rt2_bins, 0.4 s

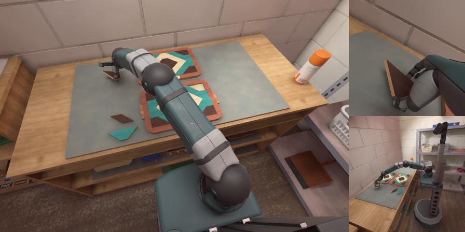R 774 337 50, -2 31 -95, 100 1 -2, 33, tips 16 15 124, 15 80 125, 7 45 63. Base. Head -13 57. Camera 8 158 712, 53 -12 -84, -22 -98 0

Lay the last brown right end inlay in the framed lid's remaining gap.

0 109 77 157 115 126 131 208 128 128 128 128 128 128 128 128 128 128 128 128 128 128
